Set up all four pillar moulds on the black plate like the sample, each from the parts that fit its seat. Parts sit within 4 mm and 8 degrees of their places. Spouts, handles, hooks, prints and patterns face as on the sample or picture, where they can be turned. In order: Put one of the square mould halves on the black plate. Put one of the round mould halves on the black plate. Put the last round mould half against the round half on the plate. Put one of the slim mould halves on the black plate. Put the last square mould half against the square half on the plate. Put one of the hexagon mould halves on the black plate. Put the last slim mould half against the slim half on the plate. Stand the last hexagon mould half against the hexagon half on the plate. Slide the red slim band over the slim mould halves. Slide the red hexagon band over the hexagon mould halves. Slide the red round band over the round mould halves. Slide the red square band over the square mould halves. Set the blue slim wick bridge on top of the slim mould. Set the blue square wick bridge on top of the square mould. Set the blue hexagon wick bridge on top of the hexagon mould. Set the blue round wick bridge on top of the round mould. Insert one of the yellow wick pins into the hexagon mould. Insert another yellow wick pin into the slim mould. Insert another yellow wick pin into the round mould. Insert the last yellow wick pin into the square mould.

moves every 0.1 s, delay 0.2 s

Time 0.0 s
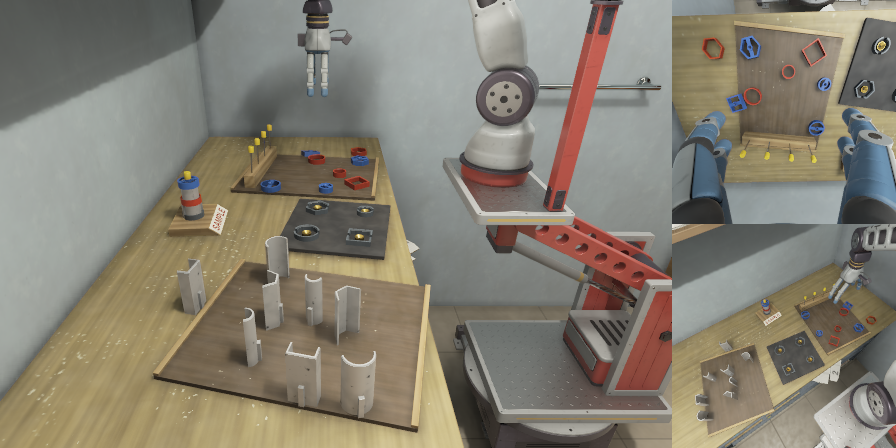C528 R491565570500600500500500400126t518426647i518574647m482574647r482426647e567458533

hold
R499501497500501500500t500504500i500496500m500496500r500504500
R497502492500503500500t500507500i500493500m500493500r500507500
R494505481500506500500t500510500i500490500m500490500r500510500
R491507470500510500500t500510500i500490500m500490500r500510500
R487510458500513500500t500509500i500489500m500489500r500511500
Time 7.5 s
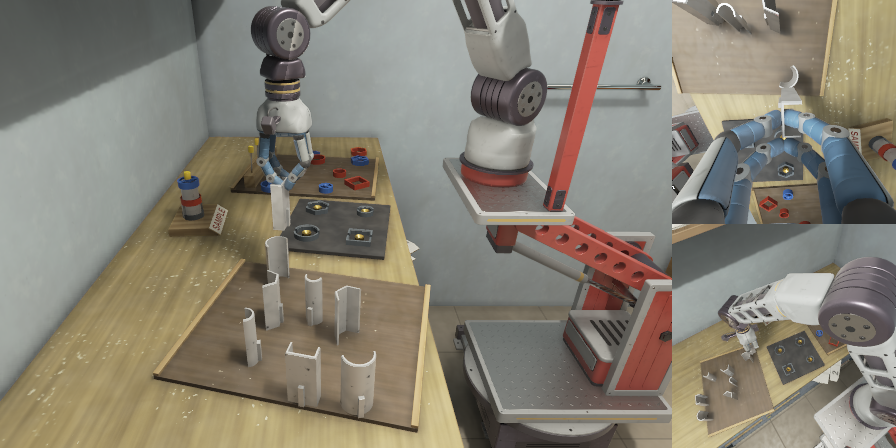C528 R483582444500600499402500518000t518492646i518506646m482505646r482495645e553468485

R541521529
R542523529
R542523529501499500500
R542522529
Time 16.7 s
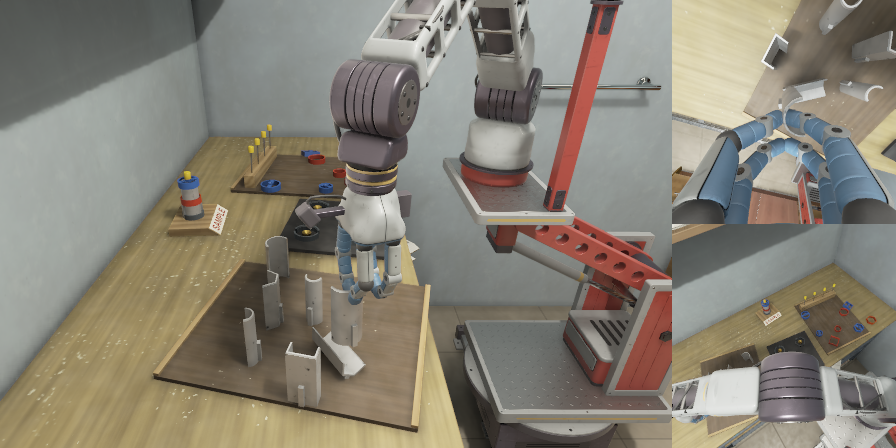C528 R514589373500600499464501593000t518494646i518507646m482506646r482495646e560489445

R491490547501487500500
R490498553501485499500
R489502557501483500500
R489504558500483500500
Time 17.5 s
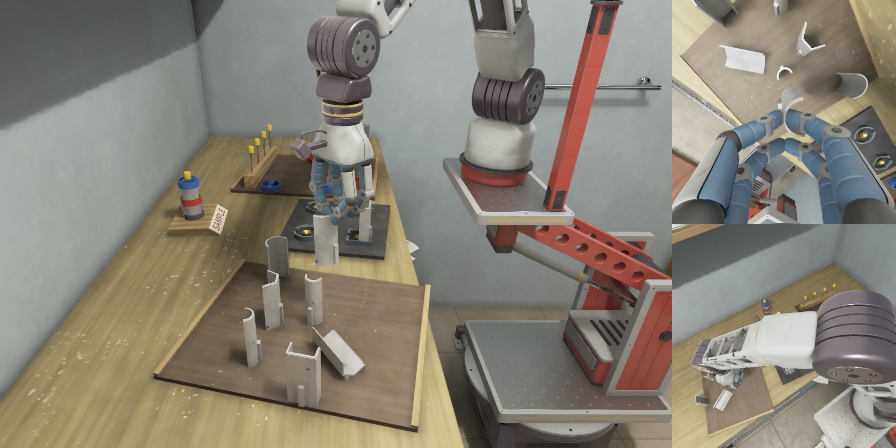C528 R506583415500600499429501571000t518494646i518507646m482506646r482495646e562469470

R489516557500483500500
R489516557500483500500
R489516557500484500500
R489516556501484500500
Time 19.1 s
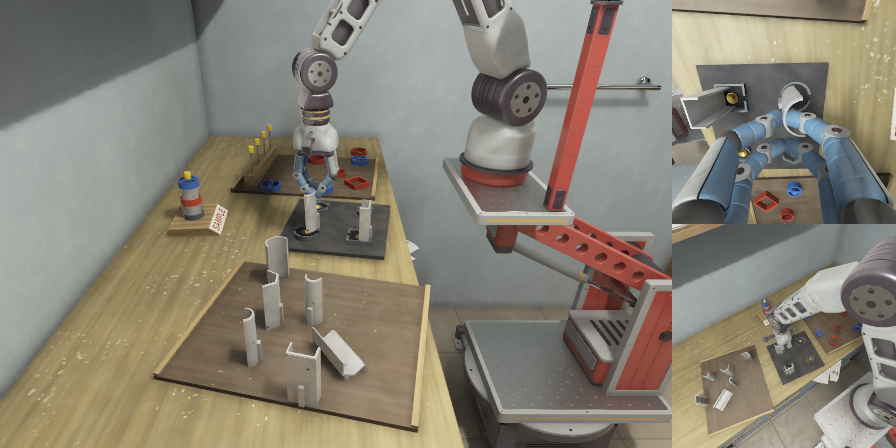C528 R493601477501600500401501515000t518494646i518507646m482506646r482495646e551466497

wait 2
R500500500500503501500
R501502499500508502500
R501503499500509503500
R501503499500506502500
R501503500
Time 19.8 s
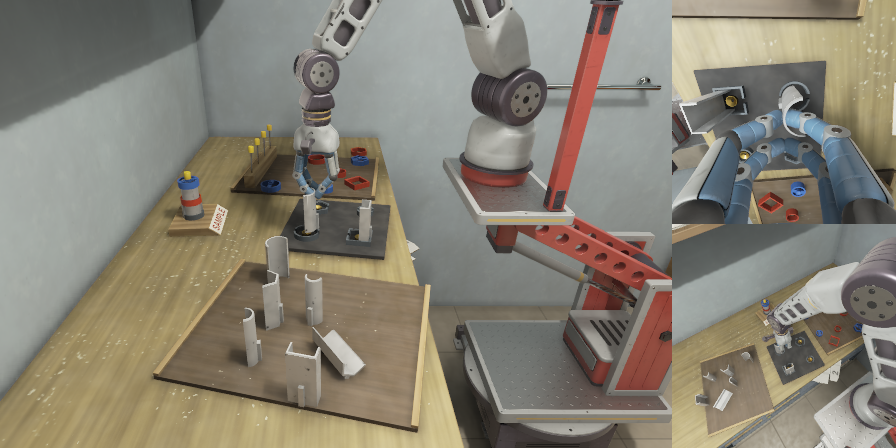C528 R494602477499600500402499522000t518494646i518507646m482506646r482495646e551466497

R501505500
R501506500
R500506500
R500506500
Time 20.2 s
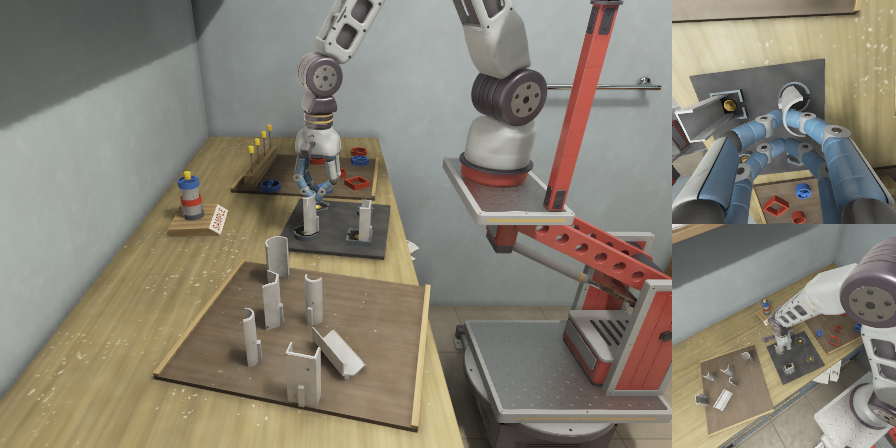C528 R494604477498600500403498525000t518494646i518507646m482506646r482495646e551466496

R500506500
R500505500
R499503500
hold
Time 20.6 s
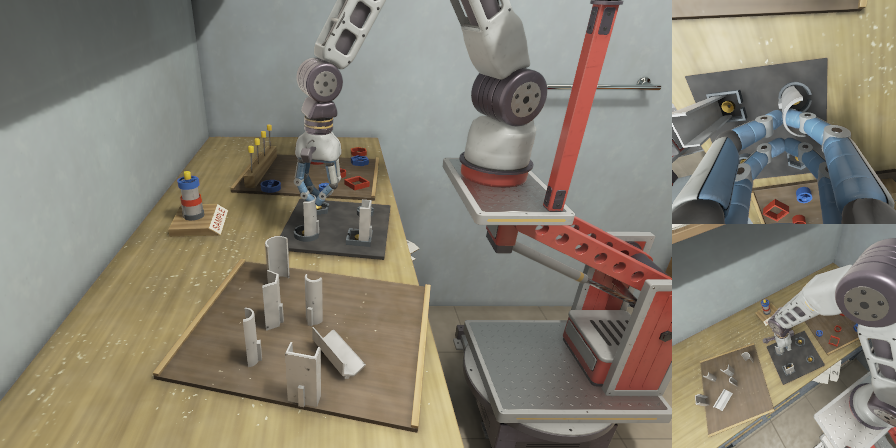C528 R494606477498600500403498525000t518494646i518507646m482506646r482495646e549467495

R500500500
hold
hold
Rt500509496i500487494m500487494r500513494
R500499500t500501500i500499500m500499500r500501500
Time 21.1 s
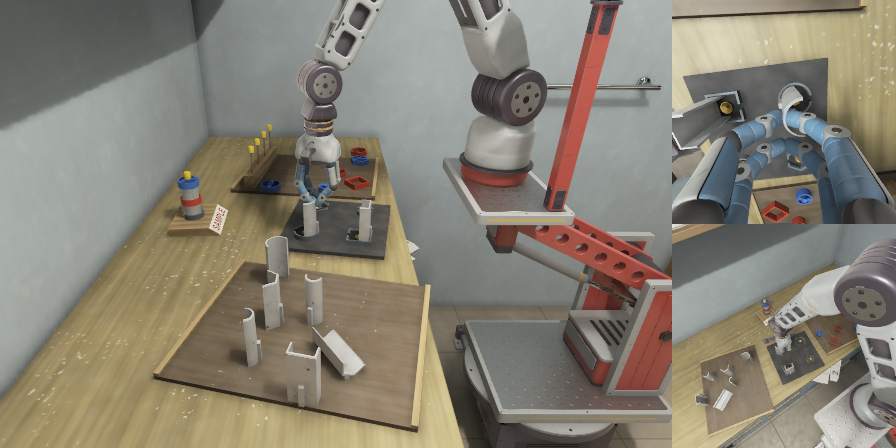C528 R494607477498600500403498525000t518494646i518507646m482506646r482495646e549467495

Rt500499500i500501500m500501500r500499500
hold
R500498500t500499499i500500499m500500499r500500499
R500495500i500500499m500501499r500500499
R500490500t500496500i500504500m500504500r500496500
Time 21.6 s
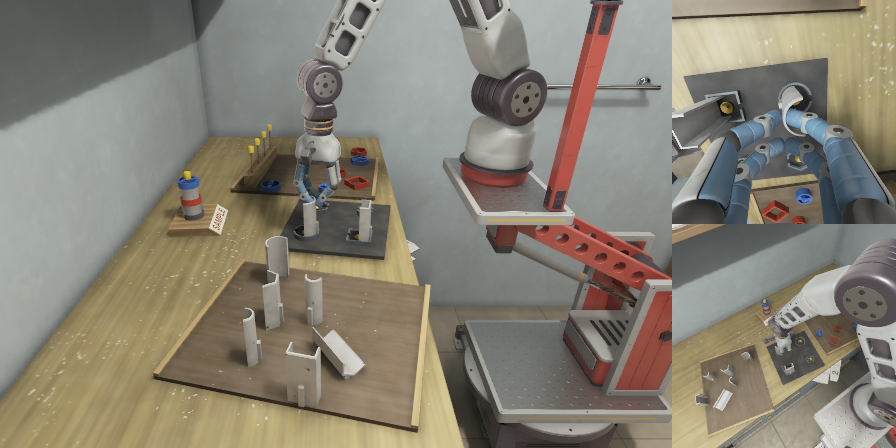C528 R494606477498600500403498525001t518492646i518509647m482508646r482493646e549467495

R499486498500501500500t500491500i500509500m500508500r500491500
R497485492500504500500m500508501r500490501
R493488482500507500500
R488494470500512499500t500498501m500504501
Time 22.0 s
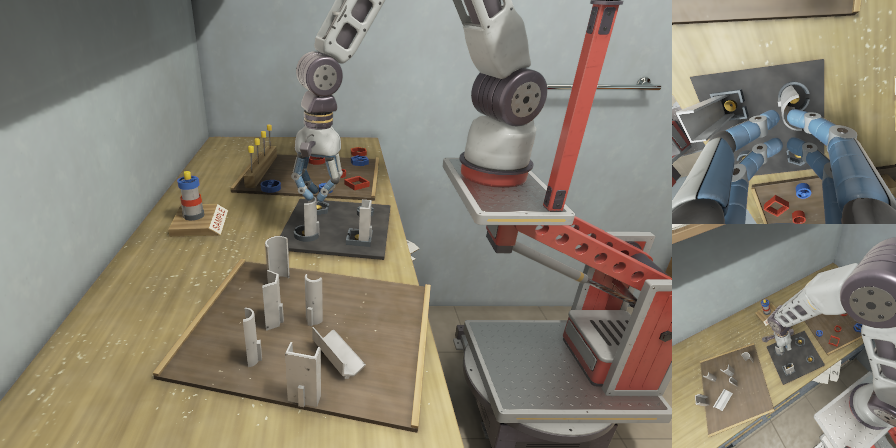C528 R494602476497600500403498526012t518486646i518513646m482512646r482489646e551466496

R482499460500516499500
R480502453500519499500
R479502451499520499500
R479503451499520499500
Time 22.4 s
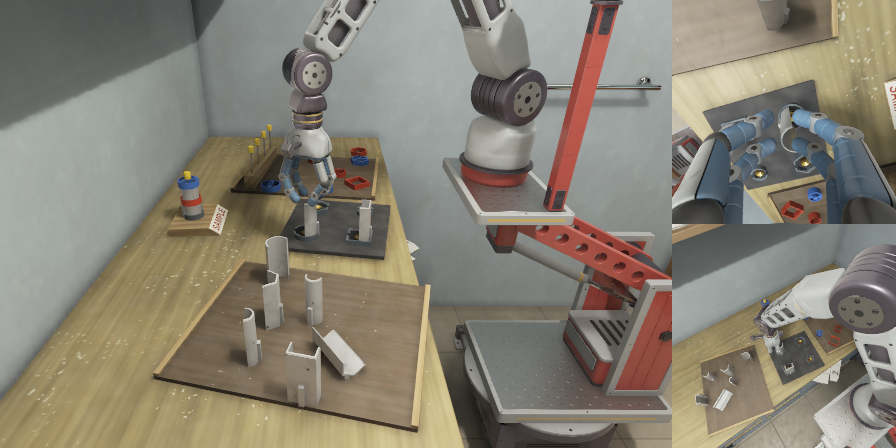C528 R488600464499600501410498543020t518482647i518518646m482517647r482483647e550468491

R480503454499519500500
R484502460499516500500
R487501469499513500500
R490501479499509500500
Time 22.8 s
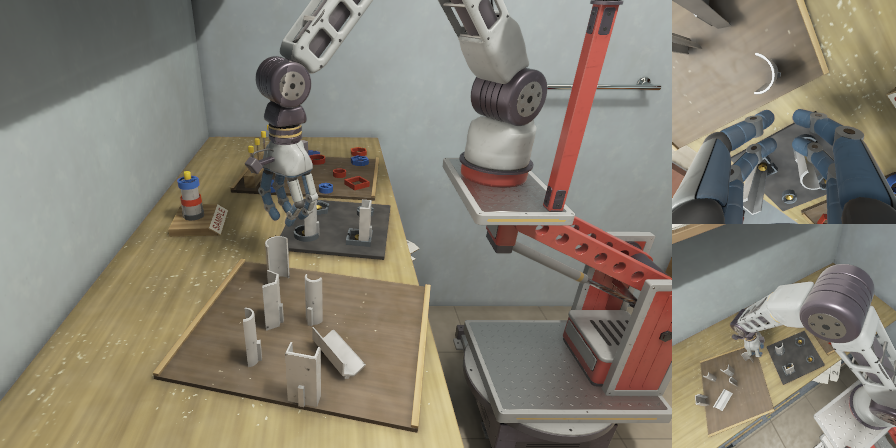C528 R480601444500600500424500565020t518482647i518518646m482517647r482483647e543475481

R494501486500506500500
hold
hold
hold
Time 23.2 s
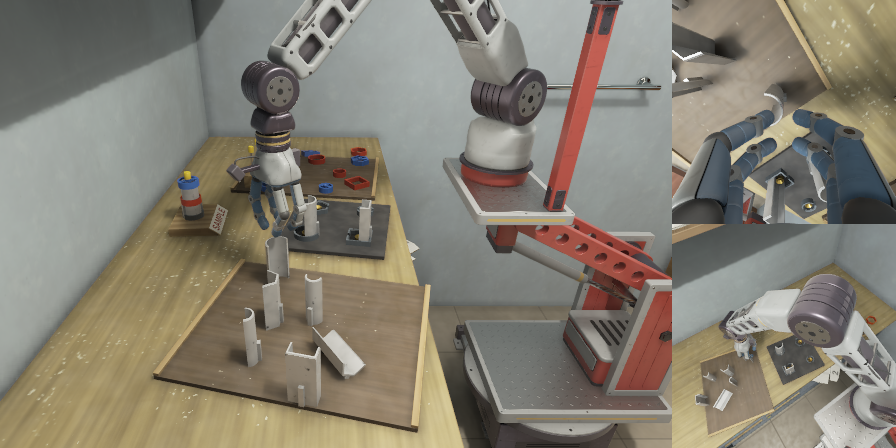C528 R477601436500600500433500574020t518482647i518518646m482517647r482483647e541480476

R500500500
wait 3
R500507500t500504500i500497501m500496500r500504500
R500514500t500506500i500496501m500494500r500505500
R500517500500499500500i500496500r500505500
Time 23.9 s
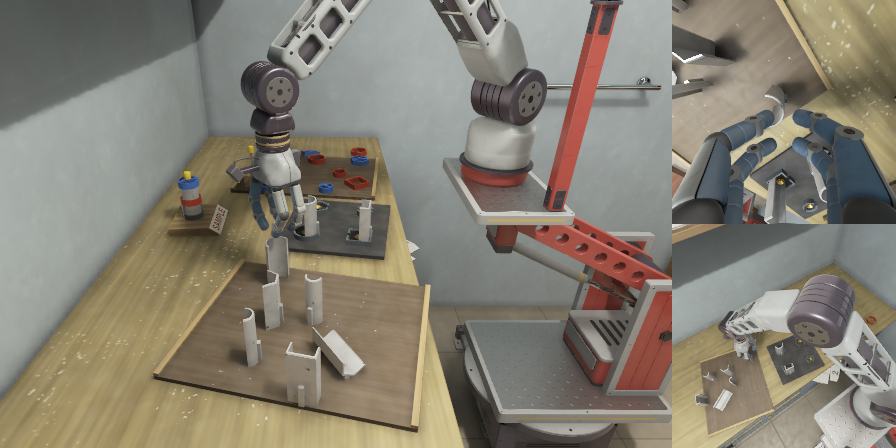C528 R477601436500600500433500574020t518482647i518518646m482517647r482483647e540480475

R500513500t500506500i500494500m500494500r500506500
R500508500t500506500i500494500m500494500r500506500
Rt500506500i500494500m500494500r500506500
Rt500506500i500494500m500494500r500506500
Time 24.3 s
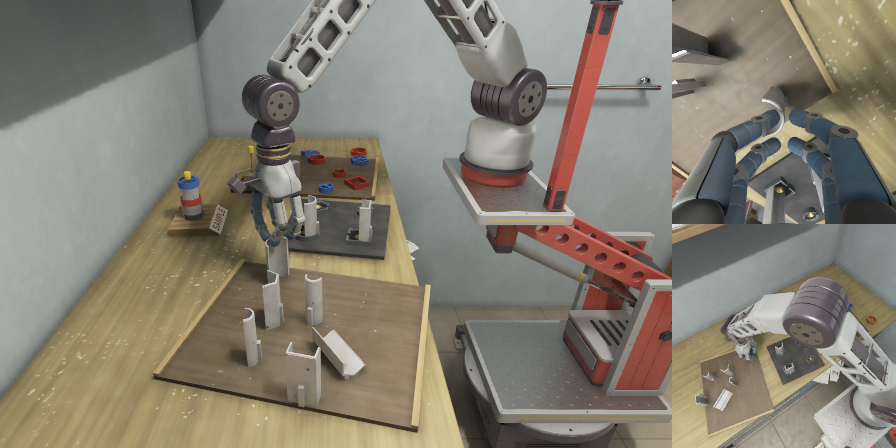C528 R477607436500600500432500573008t518489647i518513647m482511647r482489647e538483474

Rt500501499i500498499m500498499r500502499
Rt500507496i500489495m500490495r500510495
Rt500513492i500480489m500482489r500518489
Rt500517491i500475486m500476486r500524486
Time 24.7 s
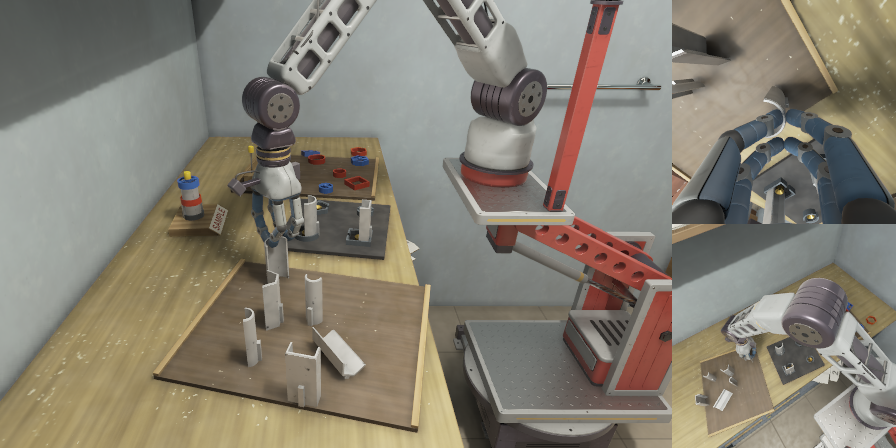C528 R477608436500600500432500573000t518493647i518509647m482507647r482493647e538483474

Ri500477487m500477487
hold
Rr500522488
hold
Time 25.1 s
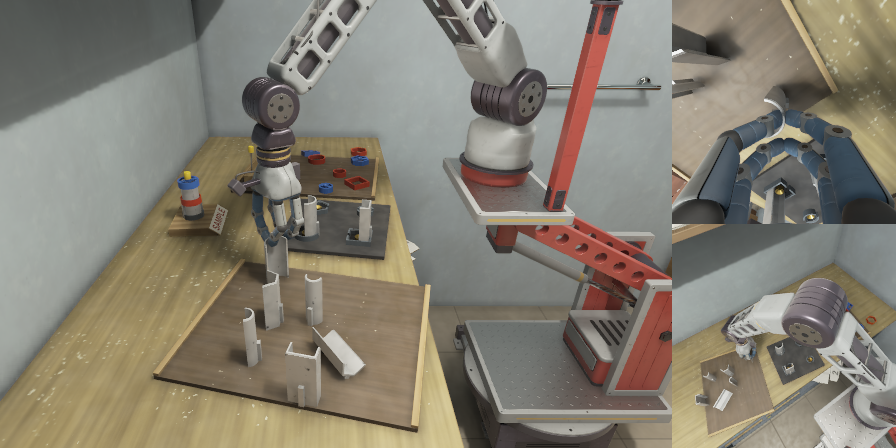C528 R477608436500600500432500573000t518495646i518507646m482505646r482495646e538483474

R500497501
R500492502500499500500
R501486508500496500500
R502482518500492500500
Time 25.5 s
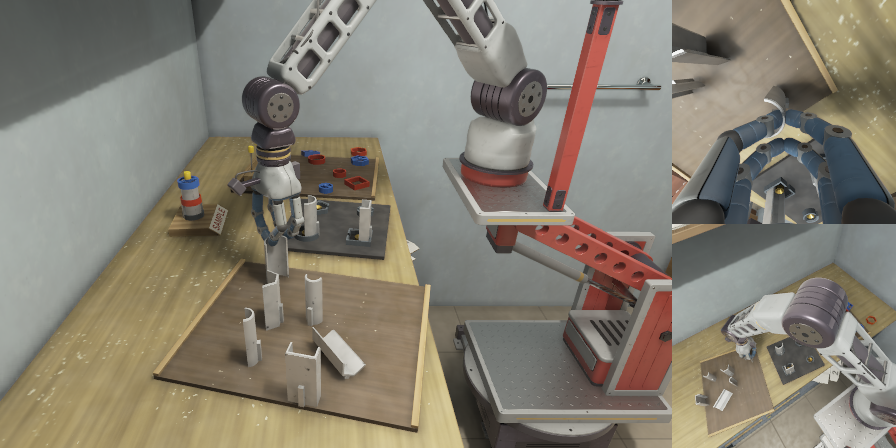C528 R477607436500600500432500573000t518495646i518508646m482505646r482495646e538483474

R502476529500488500500
R503470536500484500500
R504466541500482499500
R504464542500481499500
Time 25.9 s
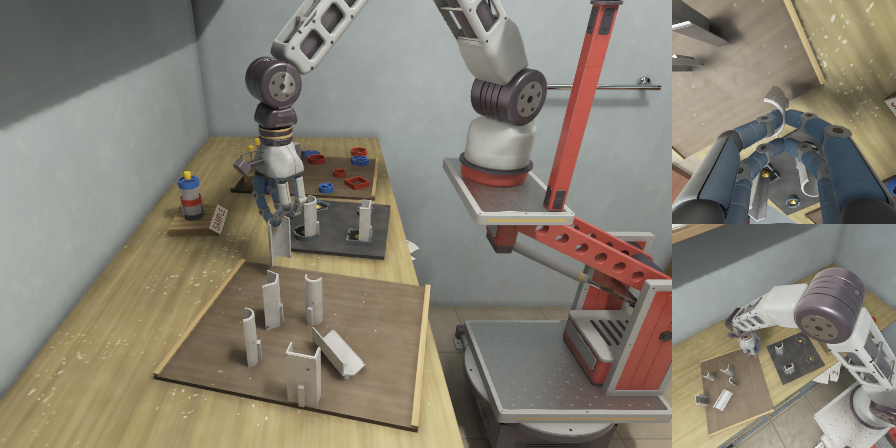C528 R477599445500600500423500564000t518495646i518508646m482505646r482495646e541478479

R504465543500481500500
R504465542500481500500
R504470540501482500500
R502477535501484500500
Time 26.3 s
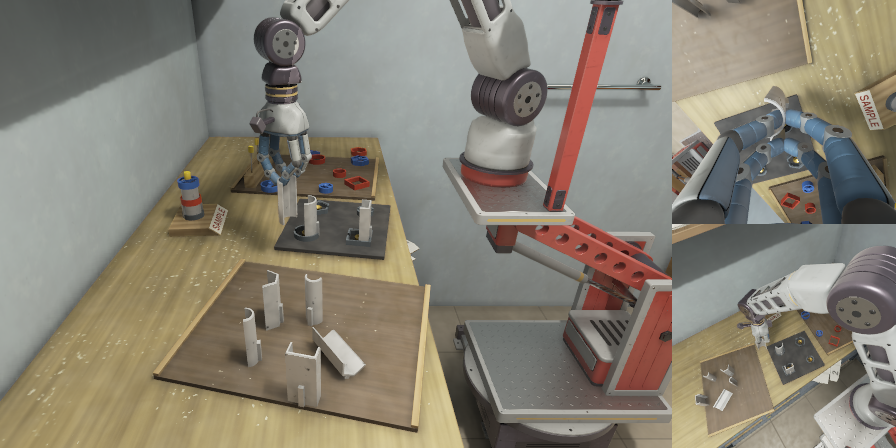C528 R479585462500600499409500542000t518495646i518508646m482505646r482495646e549468491

R503491531501486500500
R502508527500488499500
R502526519500492499500
R500541510500496500500
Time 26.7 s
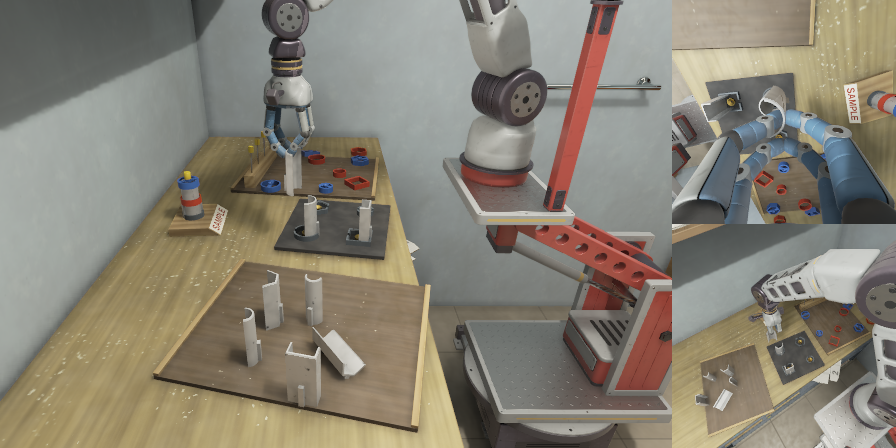C528 R480578476500600500402500521000t518495646i518508646m482505646r482495646e556463499

R500545502
R500542500
R500532500
R500521500500500500500
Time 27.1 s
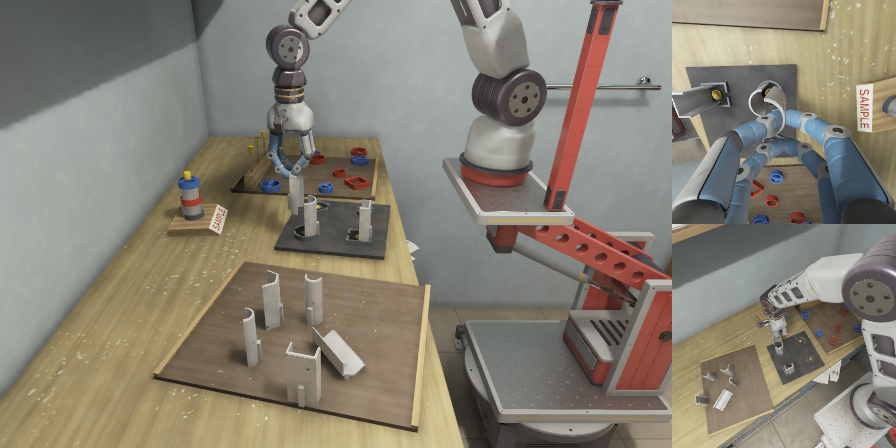C528 R480593479500600500401500515000t518495646i518508646m482505646r482495646e549466499

R500511500
hold
hold
hold
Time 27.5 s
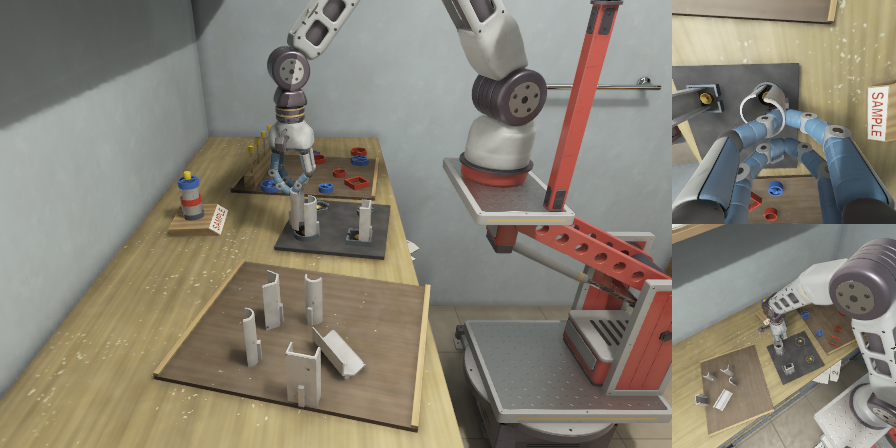C528 R480601479500600500401500515000t518495646i518508646m482505646r482495646e544470497

hold
hold
hold
hold
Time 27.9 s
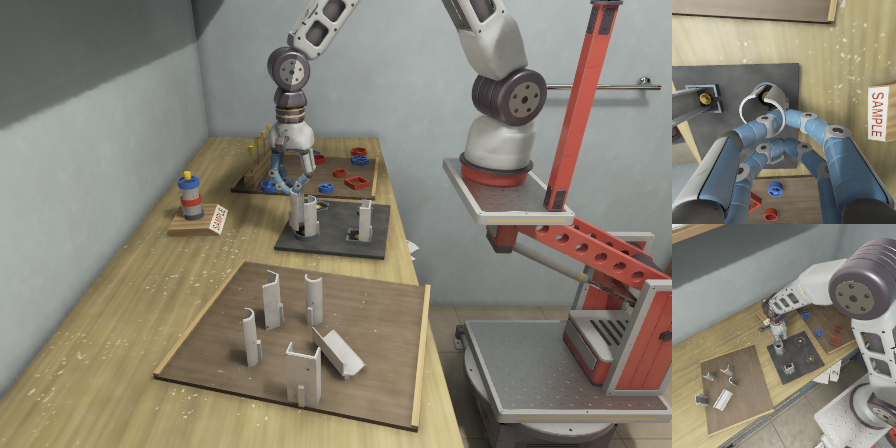C528 R480601479500600500401500515000t518495646i518508646m482505646r482495646e544470497

R501501499500498500500
R502502499500494499500
R504504499500491499500
R504504499
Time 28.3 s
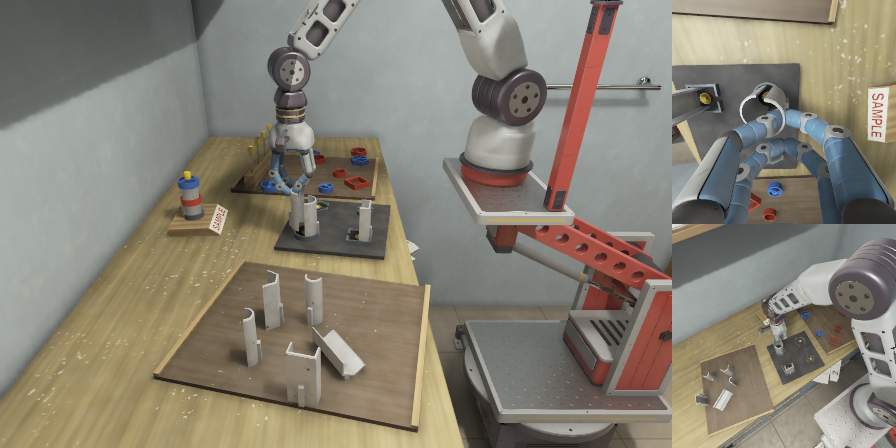C528 R481601479500600500401500514000t518495646i518508646m482505646r482495646e544470497

R504504499500497500500
R503504499
R501505499
R500506500
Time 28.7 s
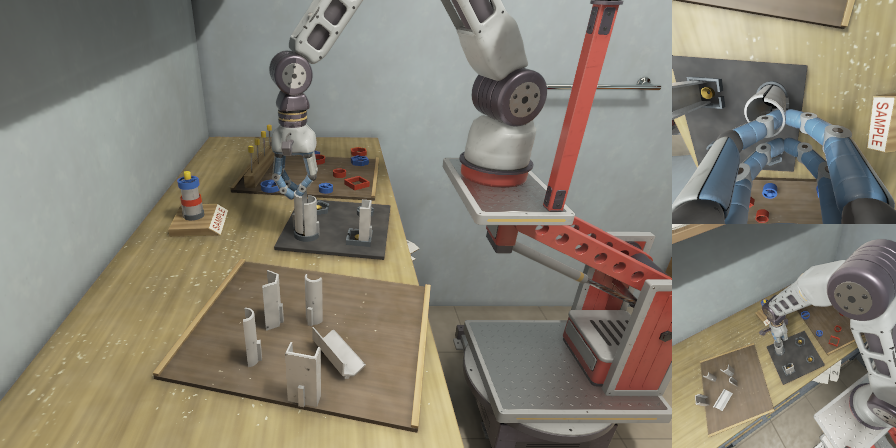C528 R482603479501600500400501506000t518495646i518508646m482505646r482495646e543470497

R500506500
R500506500
R500506500
R500505500
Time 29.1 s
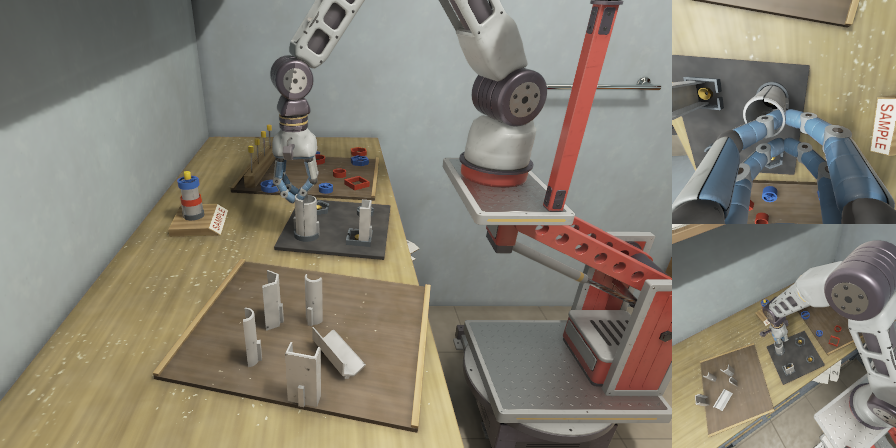C528 R482605479501600500400501506000t518495646i518508646m482505646r482495646e542471496

hold
hold
hold
Rt500512494i500482491m500483491r500517491
Rt500504498i500494497m500494497r500506497
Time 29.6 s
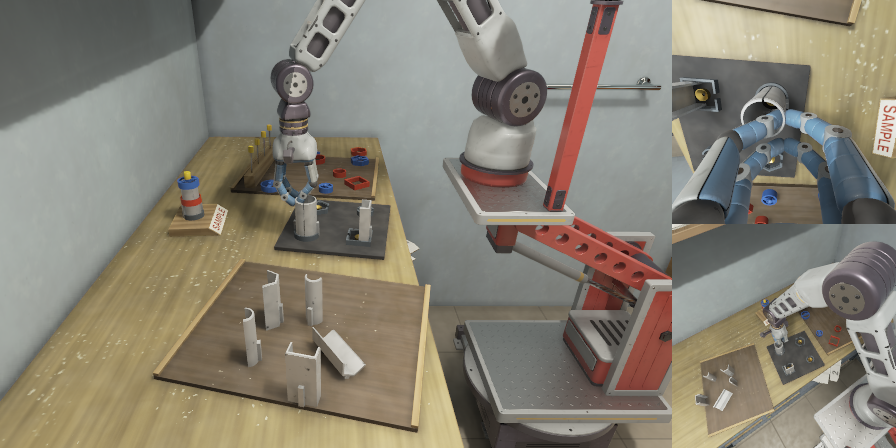C528 R482607479501600500400501506000t518494646i518508646m482505646r482495646e541472496

R500499500t500499500i500501500m500501500r500499500
hold
R500498500t500499500
R500496500i500500499m500500499r500499500
R500494500t500497500i500502500m500502500r500498500
R500492500t500493500i500507500m500507500r500493500
